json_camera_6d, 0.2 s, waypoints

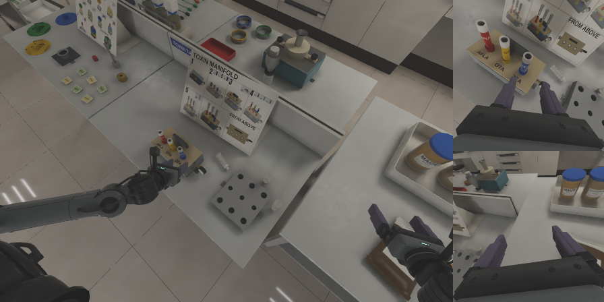R 441 172 538, 24 -43 87, 95 26 -14, 94. L -179 52 759, 24 -26 94, 96 20 -19, 49. Base. Head 29 63. Camera 836, 0 -46 -89
{"right": {"position": [0.441, 0.172, 0.538], "rotation": [0.170, -0.863, -0.476, 0.955, 0.263, -0.138], "gripper": 0.094}, "left": {"position": [-0.179, 0.052, 0.759], "rotation": [0.134, -0.947, -0.293, 0.961, 0.197, -0.195], "gripper": 0.049}, "base": [0.000, 0.000, 0.000], "head": [0.514, 1.097]}

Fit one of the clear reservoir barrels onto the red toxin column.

{"right": {"position": [0.441, 0.172, 0.538], "rotation": [0.170, -0.863, -0.476, 0.955, 0.263, -0.137], "gripper": 0.094}, "left": {"position": [-0.166, 0.056, 0.763], "rotation": [0.056, -0.983, -0.176, 0.982, 0.087, -0.171], "gripper": 0.049}, "base": [0.000, 0.000, 0.000], "head": [0.516, 1.097]}
